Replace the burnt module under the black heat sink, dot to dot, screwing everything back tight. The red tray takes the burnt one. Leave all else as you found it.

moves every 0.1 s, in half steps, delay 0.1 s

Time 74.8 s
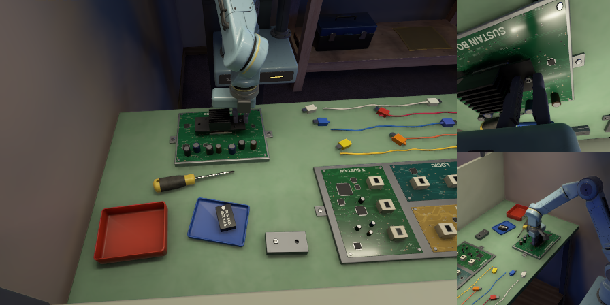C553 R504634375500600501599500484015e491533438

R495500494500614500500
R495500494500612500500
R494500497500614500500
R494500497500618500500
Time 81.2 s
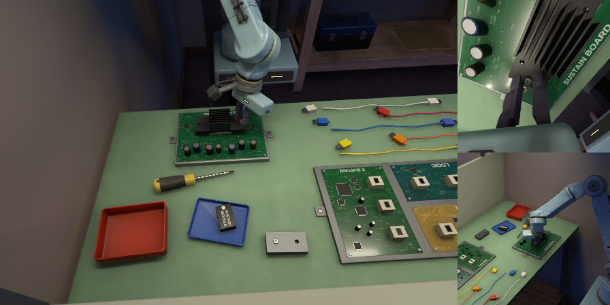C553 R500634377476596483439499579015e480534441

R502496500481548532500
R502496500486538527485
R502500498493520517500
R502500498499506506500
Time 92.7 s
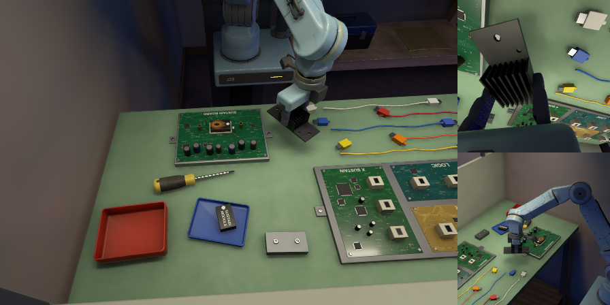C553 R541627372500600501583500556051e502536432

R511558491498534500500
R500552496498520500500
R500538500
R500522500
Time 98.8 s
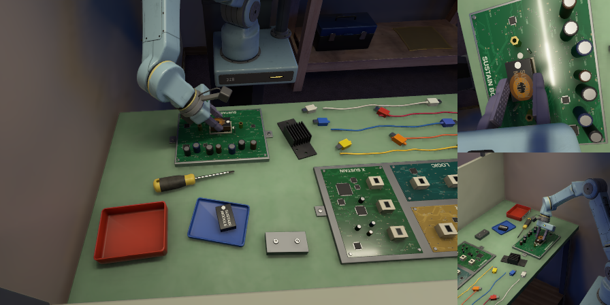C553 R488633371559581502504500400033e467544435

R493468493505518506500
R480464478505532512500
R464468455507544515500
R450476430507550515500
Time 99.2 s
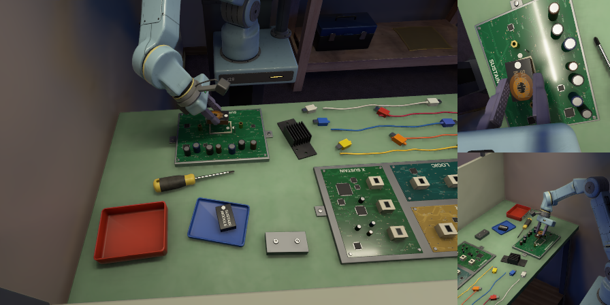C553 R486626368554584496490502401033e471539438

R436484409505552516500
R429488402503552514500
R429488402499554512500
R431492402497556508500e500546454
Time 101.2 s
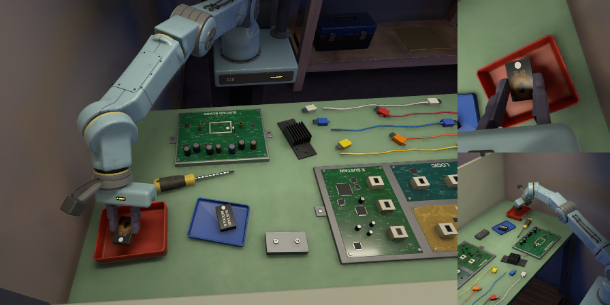C553 R437632301493581442401500512033e474586405

R503514508
R505524510
R503532510
R503530506
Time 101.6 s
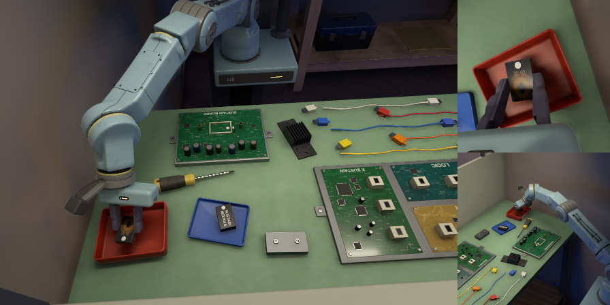C553 R438635302493581442401500512033e475583406

R500526502
R500520500
R500510500
R500502500
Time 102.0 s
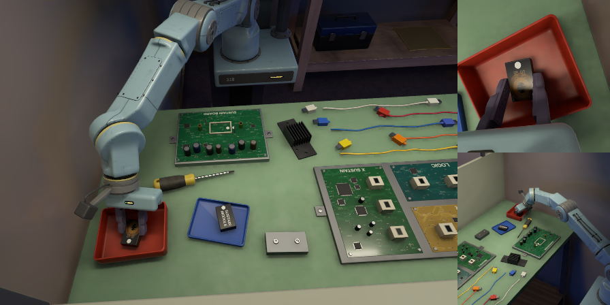C553 R438641303493581442401500512033e475583406

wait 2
R500502500500500502510
R500502500500500502505
R500502500500500500500
hold
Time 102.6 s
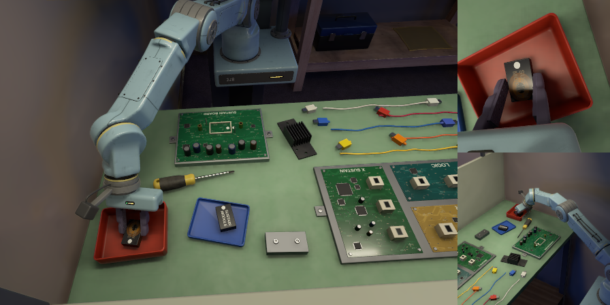C553 R438641303492581442401499512039e475583405

R498500500500500500503
R496500500
R494496501
R496486500
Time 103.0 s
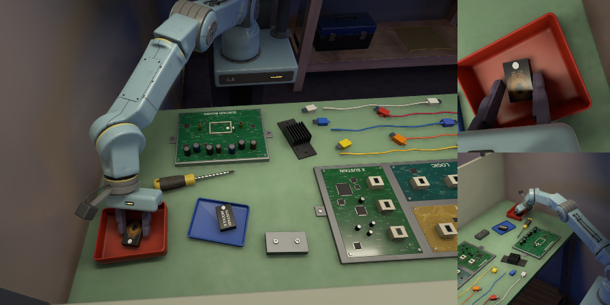C553 R437641303492581442401499512041e475583405

R500474500500498502500
R500456498500496504500
R506450495505482512500
R516456495510460523500
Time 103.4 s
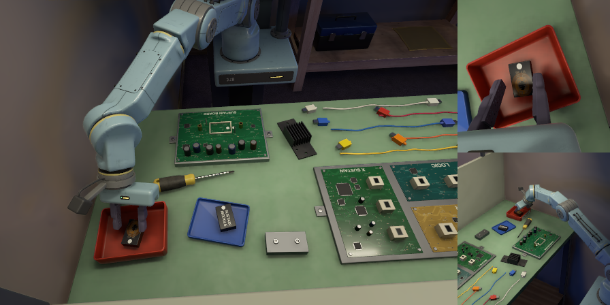C553 R437634303492581442400497509041e475582406

R530468495513440535500
R548476496516424545500
R562484499516416549500
R570490502516410549500
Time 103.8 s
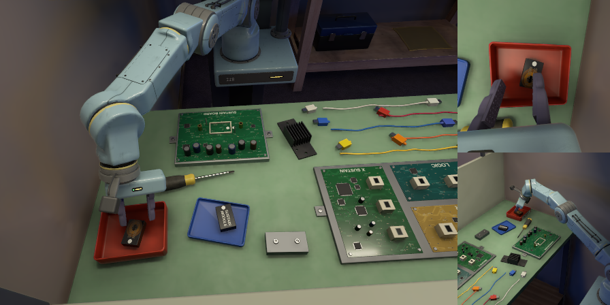C553 R445627302495586448413471461041e476585405

R573492506516408547500
R577494505518408543500
R575496507516408541500
R575500509513408539500
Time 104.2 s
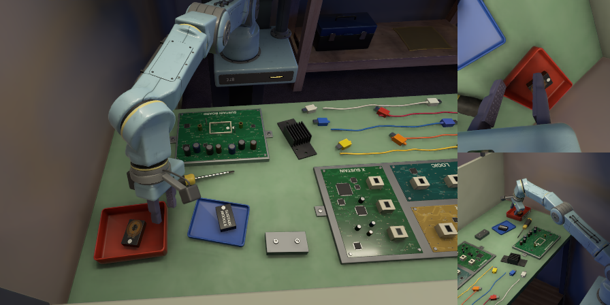C553 R461625302498590457472459413041e484583403

R575502509513406537500
R575508509513404535500
R571512510513402533500
R569510514513404529500
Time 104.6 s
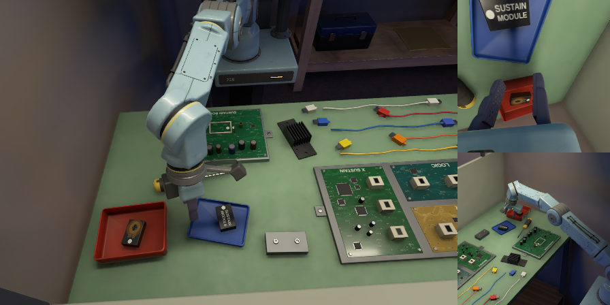C553 R477626304500594466546470417041e491581402

R570514516512402527500
R564512518510400525500
R554516519510402523500
R540526521510406521500
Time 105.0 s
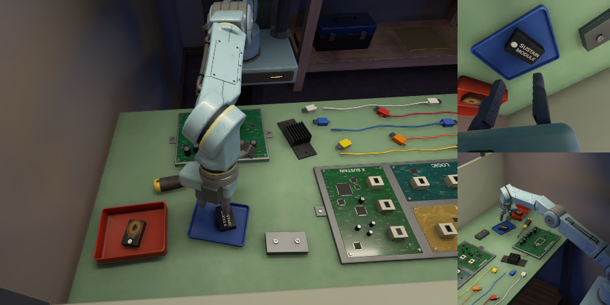C553 R492629308503597476595490471041e498581401

R524530518507422515500
R509524511505444510500
R501516506502468504500
hold
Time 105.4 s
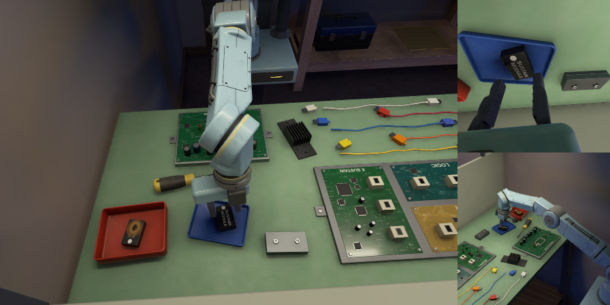C553 R496634311504599483598500521041e500581401

R500502502500498500500
R500500500
hold
hold
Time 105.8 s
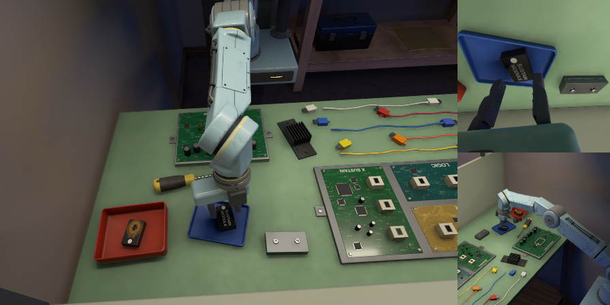C553 R496635311504599483597500524041e499581401

R500508500500502500500
R500516498500504500500
R498524498500504500500
R500528500500504500500
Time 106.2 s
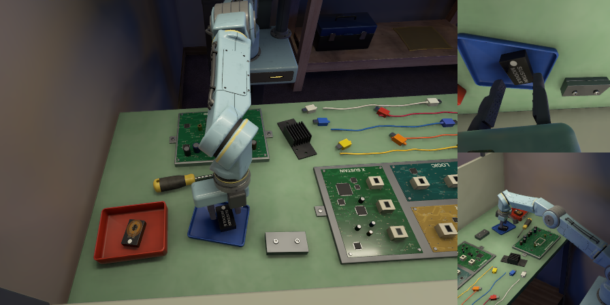C553 R496637311504599483598500522041e499582401

R500522500
R500512500500500500497
R496506498
R492502499
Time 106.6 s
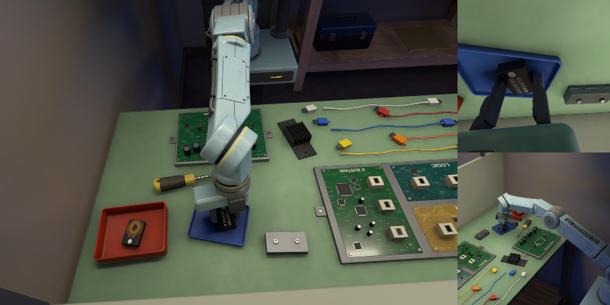C553 R496641311504599483598500521038e499582401

hold
hold
R500500500500500500461
hold
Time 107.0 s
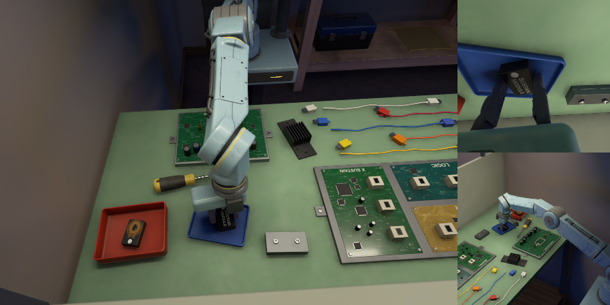C553 R495641311504599483598500521036e499583401

hold
hold
hold
hold
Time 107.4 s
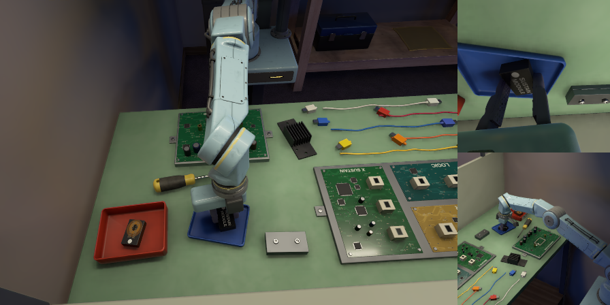C553 R495641311504599483598500521033e499583401

R500492500
R500484500500502500500
R502472500500504500500
R502462500500508500500
R500452500500524500500
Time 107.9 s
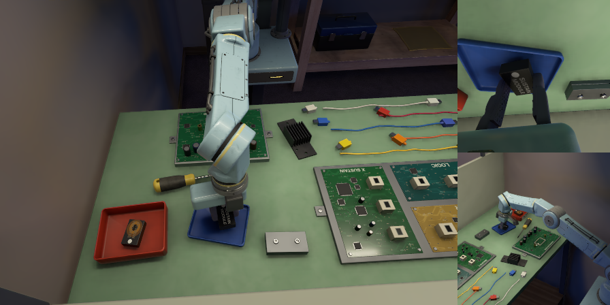C553 R495638311503599483598500520033e499582401

R501452506500538500500
R500462520500542500500
R497474536500540500500e501420532
R496480545500538500500e499418538
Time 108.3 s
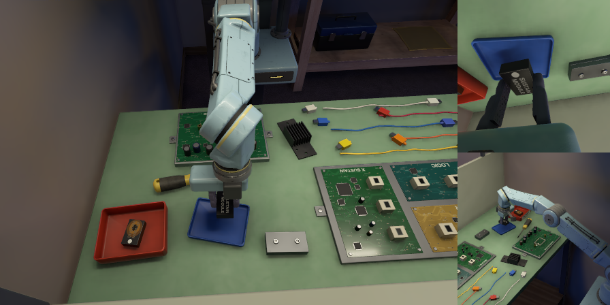C553 R495629313499598483600500496033e501576403

R495486557502540500500
R494490571502544502500
R491490581500548502500
R490492595500554500500
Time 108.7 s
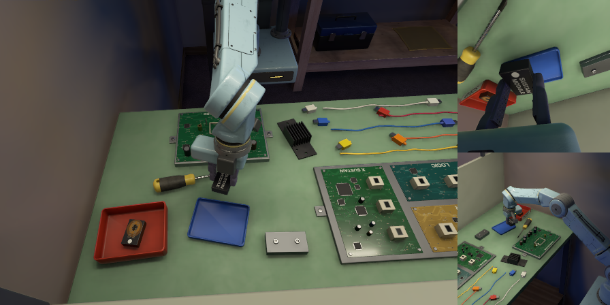C553 R494625325494599484594500465033e502557413

R487496608502560500500
R486502616502564500500
R486508618502566500500
R486514612502566500500
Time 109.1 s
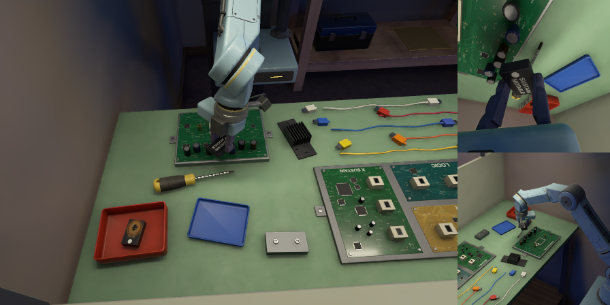C553 R492624347487598488570500429033e507540428

R487518600502564500500
R488530573502562500500
R490538543500558500500
R494536519500544502500
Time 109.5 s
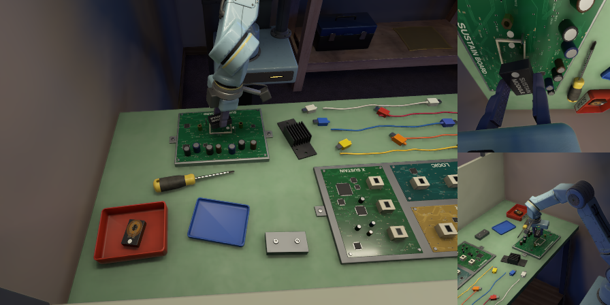C553 R489628368484599495529500404033e512532437

R496524504502528500500
R498514500502514500500
hold
hold
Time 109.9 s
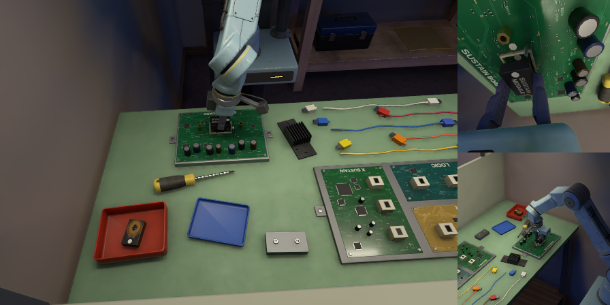C553 R488634371482598500505501400033e515535435

hold
R500502500
R500504500
R500508500
R500510500
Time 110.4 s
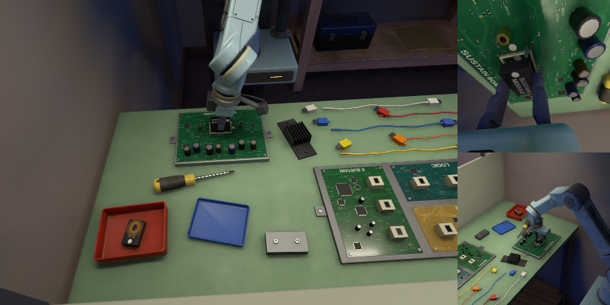C553 R488635371482598500505501400033e515535434

R500510500
R500510500
R500508500
hold
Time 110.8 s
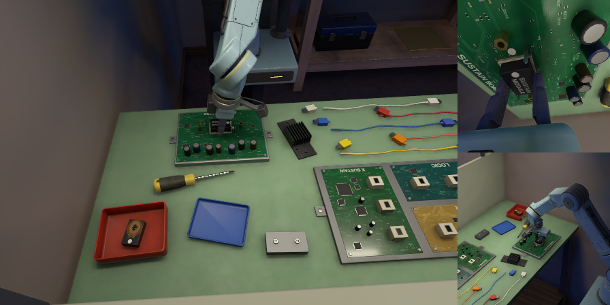C553 R488637371482598500505501400033e515536433

hold
R500504500500500500510
R500504500500500500504
R500504500500500500506
R500502498
